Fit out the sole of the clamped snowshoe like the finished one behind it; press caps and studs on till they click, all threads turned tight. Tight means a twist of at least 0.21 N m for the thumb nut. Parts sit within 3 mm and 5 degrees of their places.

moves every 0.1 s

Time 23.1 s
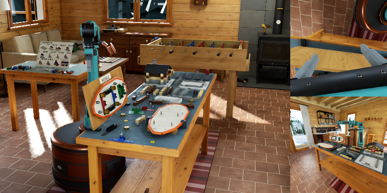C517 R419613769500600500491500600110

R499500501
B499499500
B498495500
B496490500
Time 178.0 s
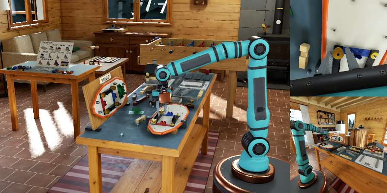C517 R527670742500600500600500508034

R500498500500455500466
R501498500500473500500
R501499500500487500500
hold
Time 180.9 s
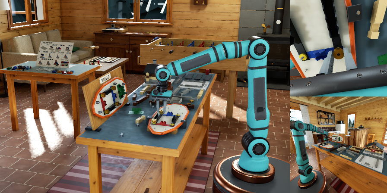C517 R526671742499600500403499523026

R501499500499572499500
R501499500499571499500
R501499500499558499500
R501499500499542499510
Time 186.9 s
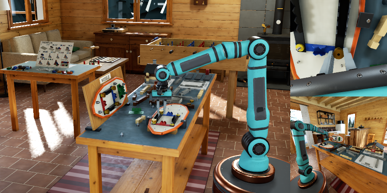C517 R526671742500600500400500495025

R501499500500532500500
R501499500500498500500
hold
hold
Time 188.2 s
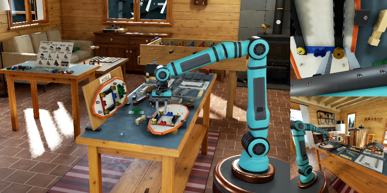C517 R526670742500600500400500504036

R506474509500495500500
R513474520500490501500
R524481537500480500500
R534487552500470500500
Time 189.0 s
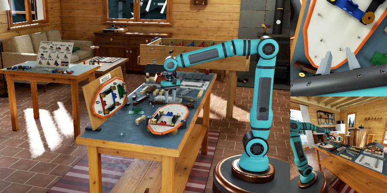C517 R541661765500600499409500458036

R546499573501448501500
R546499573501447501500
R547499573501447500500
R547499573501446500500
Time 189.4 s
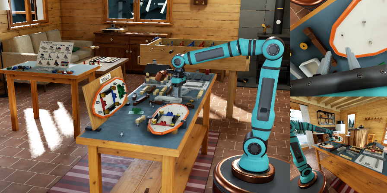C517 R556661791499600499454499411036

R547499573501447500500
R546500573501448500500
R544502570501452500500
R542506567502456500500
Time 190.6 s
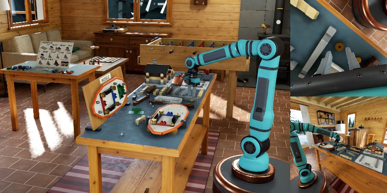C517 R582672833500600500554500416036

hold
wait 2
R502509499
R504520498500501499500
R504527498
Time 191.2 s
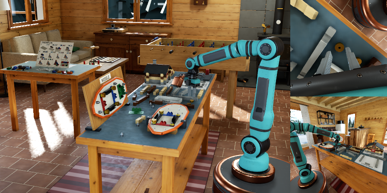C517 R582675833500600500554500416036

R503527498
R501518499
R501510499
hold
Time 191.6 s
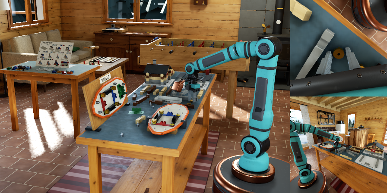C517 R582682832501600500554500416036

R501500499
hold
R501499499500500500464
hold
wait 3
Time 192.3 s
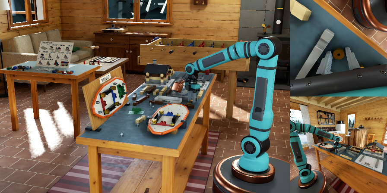C517 R583682832501600500554499416027

hold
hold
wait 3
R501485499
R501471498500498501500
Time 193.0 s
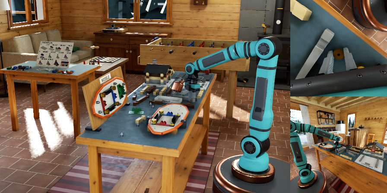C517 R583682832501600500554499416027

R499455495500490501500
R498448489500481500500
R494450480500473500500
R491457470500469500500
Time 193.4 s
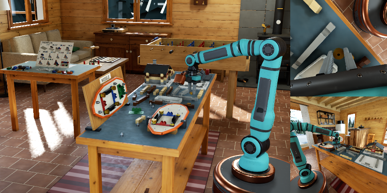C517 R581666829500600500570500429027

R487468459500466500500
R484479448500463500500
R480488437500457500500
R477494427500450500500
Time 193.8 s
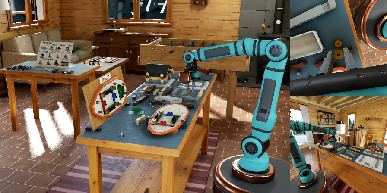C517 R576659812500600501593500464027

R475498420499444500500
R474499417499441500500
R473500416499439500500
R473500416499438500500
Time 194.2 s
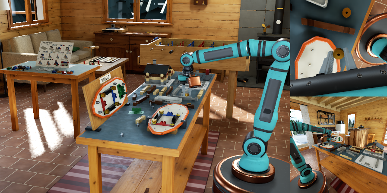C517 R568659789500600501598500520027

R473500415499439500500
R473499415499440500500
R473499416499442500500
R473499418499445500500
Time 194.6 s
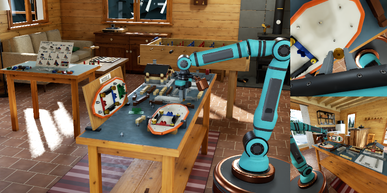C517 R559658759500600501558499582027

R476500424499452500500
R479500433499460500500
R484500447499470500500
R488500461499479500500
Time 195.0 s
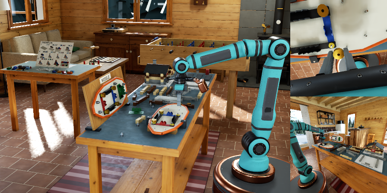C517 R552659739500600501518499598027

R493500477499488500500
hold
hold
hold
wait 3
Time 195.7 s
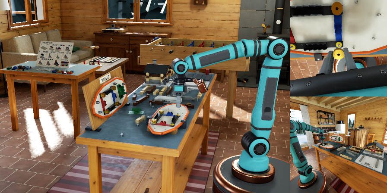C517 R551659734500600500510500599027

hold
R500499500
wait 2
R501507501
R501516501
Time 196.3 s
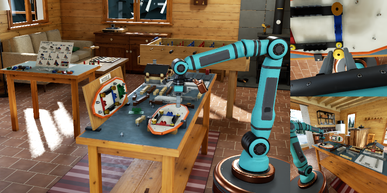C517 R550659734500600500510500599027

R501523501
R500524501
R500518500
R501512500
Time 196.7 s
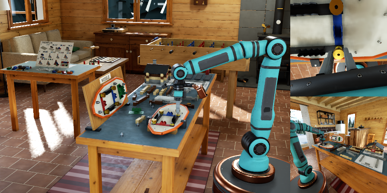C517 R550667735500600500510500599027

R501509500
R501508500
R501507500
hold
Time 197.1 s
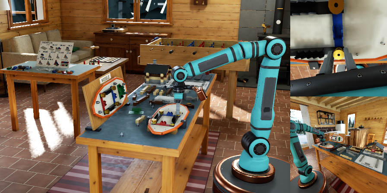C517 R550670735500600500510500599027

hold
hold
R501501500500522500500
R501501500500545500500
R501501500500564500500
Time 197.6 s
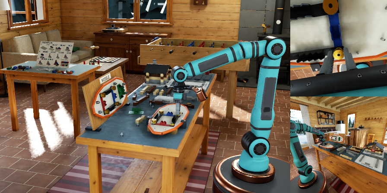C517 R550670735500600500520500598026

R501501500500570500500
R501501500499572500500
R501501500499572500500
R501501499499573501500
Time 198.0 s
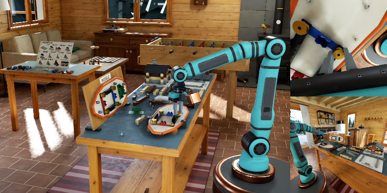C517 R550670735500600500588500548026

R501501499500573501500
R501501499500573501500
R500501499500573501500
R500501500500572501500
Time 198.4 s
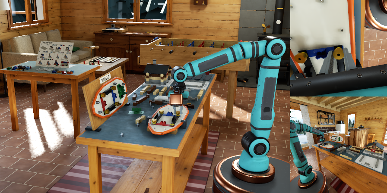C517 R550670735500600500598500480026

R500500500500572501500
R500500500500572501500
R500500500500573501500
R500500499500573501500
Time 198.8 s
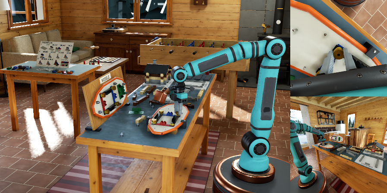C517 R550670735501600500545500411025

R500500499500573501500
R500500500500573501500
R500500500500573501500
R500500500500573501500
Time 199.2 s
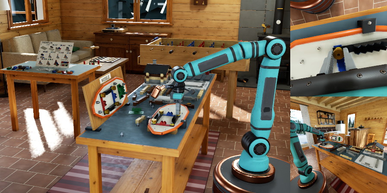C517 R550670735500600500466500406025

R500500500500573501500
R500500500500572500500
R500500500500572500500
R500500500500572500500
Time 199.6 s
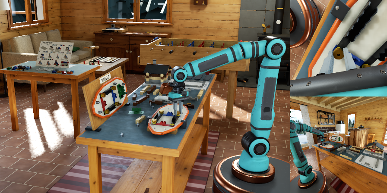C517 R550670735500600500409500459025

R500500500500573500500
R500500500500573500500
R500500500500573500500
R500500500500573500500
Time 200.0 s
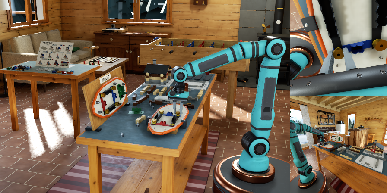C517 R550670735500600500407500537025

R500500500500573500500
R500500500500565500500
R500500500500549500500
R500500500500531500510
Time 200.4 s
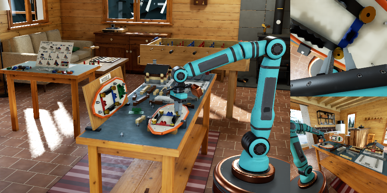C517 R550670735500600500456500590025

R500500500500516500509
hold
hold
R502499500500490500500
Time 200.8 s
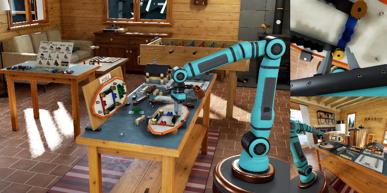C517 R550671735500600500469500595034

R501499500500468500500
R501499500500446500500
R501499500500432500500
R501499500500427500500
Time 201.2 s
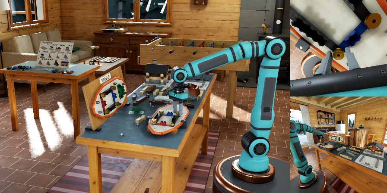C517 R550671735500600500430500571034

R501499500500426500500
R501499500500426500500
R501499500500426501500
R501499500500426501500
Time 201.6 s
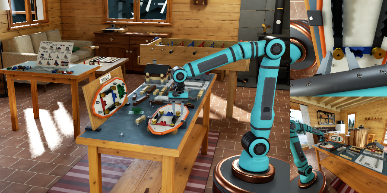C517 R550671735501600500400501497034

R501499500500425501500
R501499500500425501500
R501499500500425501500
R501499500500426501500
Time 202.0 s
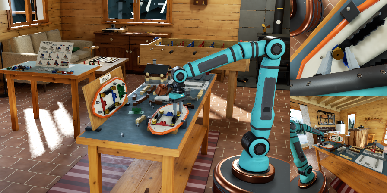C517 R550671734500600500436500424034

R501499500500426500500
R501499501500426500500
R501499501500426500500
R501499501500426500500
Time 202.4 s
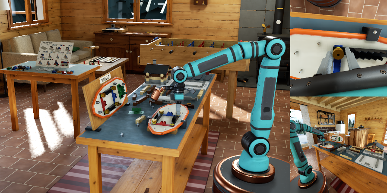C517 R550671735500600500513500401034

R501499500500425500500
R501499500500425500500
R501499500499425500500
R501499500499426500500
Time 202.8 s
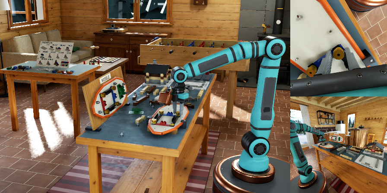C517 R550671735500600501576501435034

R501499500499426500500
R501499500500426500500
R501499500500432500500
R500499500500448500500
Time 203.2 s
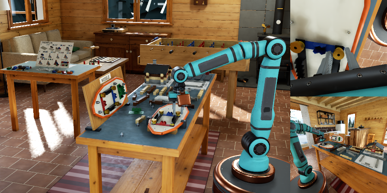C517 R550671735499600500599501512034

R500499500500466499466
hold
hold
hold
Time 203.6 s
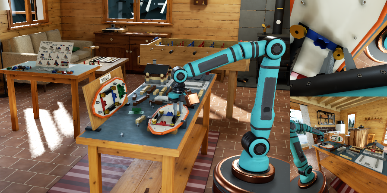C517 R550671735500600500587500549025

R500499500500500500500
hold
hold
R500499500500523500500
R500499500500547500500
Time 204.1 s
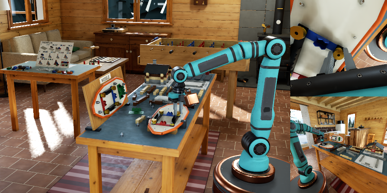C517 R550671735500600500591500540025

R500499500500566500500
R500499500500573500500
R500499500500575500500
R500499500500576500500
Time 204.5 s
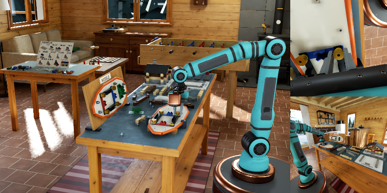C517 R550671735500600500593500464025

R500499500500576500500
R500499500500576500500
R500499500500576500500
R500499500500576500500
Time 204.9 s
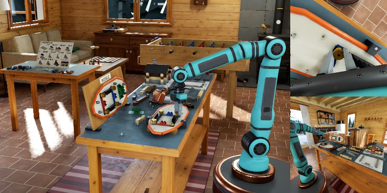C517 R550671735500600500536500407025

R500499500500576500500
R500499500500575500500
R500499500500575500500
R500499500500576500500
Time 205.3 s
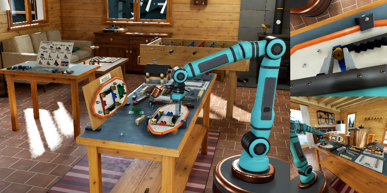C517 R550671735500600500455500411025

R500499500500576500500
R500499500500576500500
R500499500500576500500
R500499500500576500500
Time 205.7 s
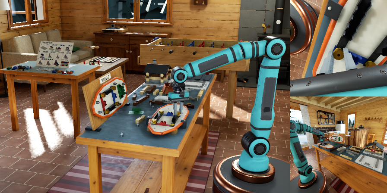C517 R550671735500600500404500473025

R500499500500576500500
R500499500500576500500
R500499500500575500500
R500499500500575500500
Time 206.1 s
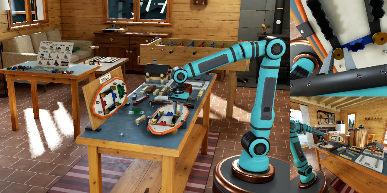C517 R550671735500600500415500553025

R500499500500574500500
R500499500500560500500
R500499500500543500510
R500499500500524500509
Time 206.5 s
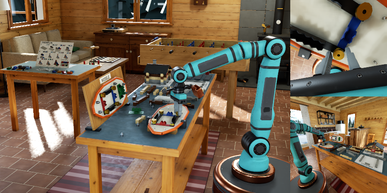C517 R550671735500600500463500593035

R501499500500509500500
R501499500500483500500
R501499500500458500500
R501499500500438500500
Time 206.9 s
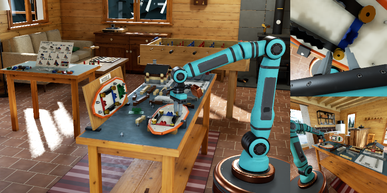C517 R550671735500600500445500584034

R501499500500429500500
R501499500500426500500
R501499500500425500500
R501499500500425500500
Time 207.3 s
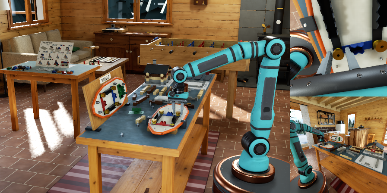C517 R550671735501600500404500527034

R501498500500425501500
R501498500500426501500
R501499500500426501500
R501499500500426500500
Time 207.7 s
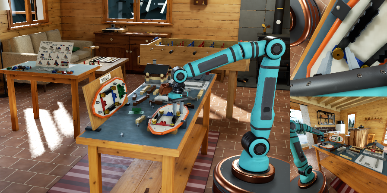C517 R550671735500600500421500439034

R501499500500426500500
R501499500500425500500
R501499500500425500500
R501499501499425500500
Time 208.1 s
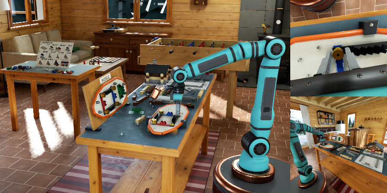C517 R550671734500600501492501400034

R501499501499426500500
R501499501499426500500
R501499500500426500500
R501499500500426500500
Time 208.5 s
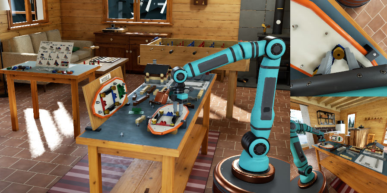C517 R550671735500600501568500427034

R501499500500426500500
R501499500499426500500
R501499500499425500500
R501499500500426500500
